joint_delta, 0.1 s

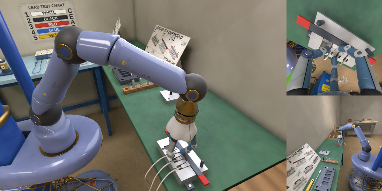R joints 26 33 6 82 -3 72 55, 521 -183 51, -10 4 -99, 26 -96 -7, 28, tips 0 -22 147, 19 10 146, -19 11 147. Torso joints 427. Base. Camera 387 -556 532, 7 83 -55, 99 -11 -4

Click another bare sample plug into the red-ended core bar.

R499485502495499513492506t500500500i506504503m500500500 B500500500
